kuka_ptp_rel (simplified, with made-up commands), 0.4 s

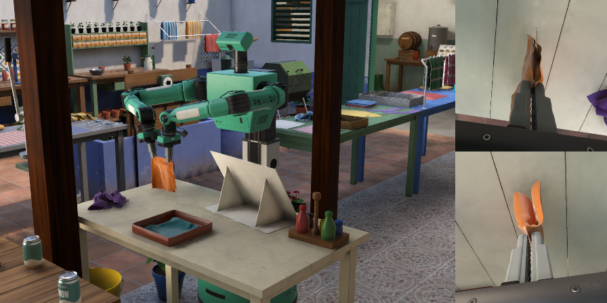R joints 79 47 -87 110 -93 76 154, 545 -157 187, 0 24 -97, -100 4 1, 3. L joints 94 13 -104 94 94 -73 -12, 550 -44 186, -1 -6 -100, 100 -4 -1, 3. Torso joints 701. Base. Camera 2437 1947 887, -74 -63 -24, -65 76 -1

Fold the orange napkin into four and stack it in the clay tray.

R: PTP_REL {A1 3.64, A2 0.17, A3 2.70, A4 0.77, A5 4.03, A6 4.15, A7 0.83}
R: GRIP(5.7)
L: PTP_REL {A1 3.50, A2 0.70, A3 2.91, A4 0.77, A5 3.50, A6 -3.55, A7 -0.29}
L: GRIP(5.3)
SET_torso({t1 1.6})
